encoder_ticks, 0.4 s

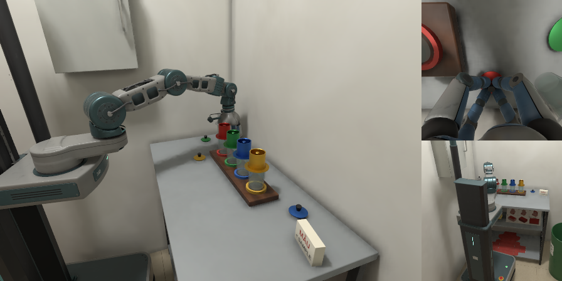R joints -13 -15 69 42 3 66 -28, 717 289 31, 7 1 -100, 59 80 5, 12, tips 0 -16 157, 15 0 158, 0 15 158, -16 0 157. Torso joints 586. Camera 453 -749 486, 14 91 -39, 99 -17 -3
1900,1880,2831,2524,2078,2793,1729,12,0,-16,157,15,0,158,0,15,158,-16,0,157,586

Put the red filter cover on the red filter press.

1900,1880,2823,2525,2079,2800,1728,0,0,-7,153,1,0,149,0,0,149,-1,0,150,586
